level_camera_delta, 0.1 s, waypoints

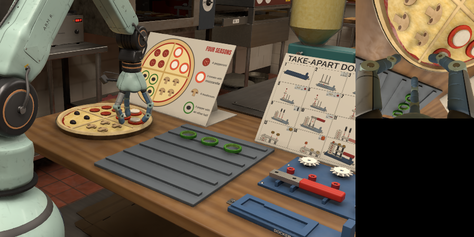R -133 438 1269, -1 100 1, 62 0 78, 66, tips 0 -41 146, 36 21 147, -36 20 147. Base. Camera 500, 1 33 94, 100 -3 0

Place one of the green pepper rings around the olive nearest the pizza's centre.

R528500495500502500501t500500500i500499500m500500500 B500499500
